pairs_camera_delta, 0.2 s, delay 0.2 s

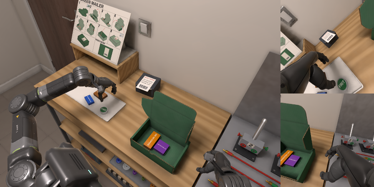R 251 276 765, -39 37 84, 67 -51 54, 52, tips 15 13 124, 24 81 125, 6 80 125, -10 40 66, -21 39 60. L -175 11 1036, 0 69 72, -67 53 -51, 66, tips 15 -6 125, 24 -87 126, 6 -88 126, -9 -40 66, -21 -39 59. Base. Camera 1686, 0 -69 -73

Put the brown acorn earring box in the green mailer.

R: position x=+0 y=+0 z=+0 rotation rx=+0.0 ry=+0.0 rz=+0.0 grip=+1 thumb thumb_x=+0 thumb_y=+0 thumb_z=+0 index index_x=+0 index_y=+0 index_z=+0 middle middle_x=+1 middle_y=+0 middle_z=+0 ring ring_x=+0 ring_y=+0 ring_z=+0 little little_x=+1 little_y=+0 little_z=+0 | L: position x=-55 y=-45 z=+70 rotation rx=+0.6 ry=+1.0 rz=+1.0 grip=-1 thumb thumb_x=+0 thumb_y=+0 thumb_z=+0 index index_x=+0 index_y=+0 index_z=+0 middle middle_x=+0 middle_y=+0 middle_z=+0 ring ring_x=+0 ring_y=+0 ring_z=-1 little little_x=+0 little_y=+0 little_z=+0 | base forward=+0 left=+0 turn_left=+0.0
